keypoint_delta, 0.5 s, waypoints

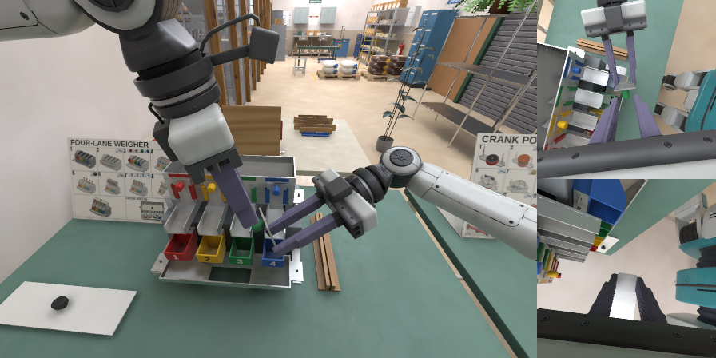R 14 320 238, -86 42 -29, 32 0 -95, 36. L -35 224 221, 25 97 8, 32 0 -95, 31. Base. Head 11 37. Camera 1375, 0 60 80, 100 0 0

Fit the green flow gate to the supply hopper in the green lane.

R500500500501499494497500505 L513543505498501499499501499 B500500500
